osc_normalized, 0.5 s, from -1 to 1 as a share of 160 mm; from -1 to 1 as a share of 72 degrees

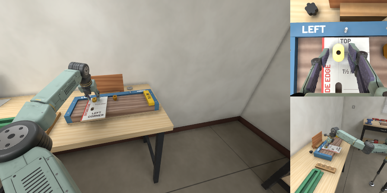R 955 103 97, 43 -4 -90, -10 -99 0, 45. Base. Camera 242 -27 491, 82 -26 -52, -30 -95 0

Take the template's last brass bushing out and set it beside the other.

[0.000, 0.000, 0.000, 0.000, 0.000, 0.000, 0.91, 0.000, 0.000, 0.000]
